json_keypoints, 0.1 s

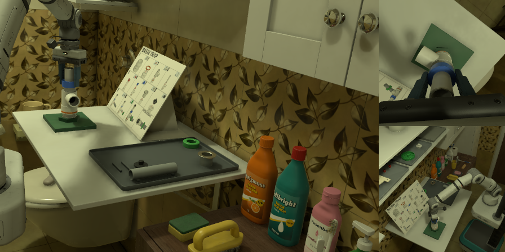R 339 564 157, 0 0 -100, -73 68 0, 50. Base. Camera 159 -966 525, 38 87 -31, 93 -37 9
{"arm": {"points": [338.8, 564.0, 276.8, 364.6, 539.9, 156.9, 313.2, 587.4, 156.7]}, "base": [0.0, 0.0, 0.000]}

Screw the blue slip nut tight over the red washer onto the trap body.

{"arm": {"points": [339.0, 564.1, 276.7, 350.1, 536.1, 156.8, 327.8, 591.3, 156.6]}, "base": [0.1, 0.0, 0.000]}
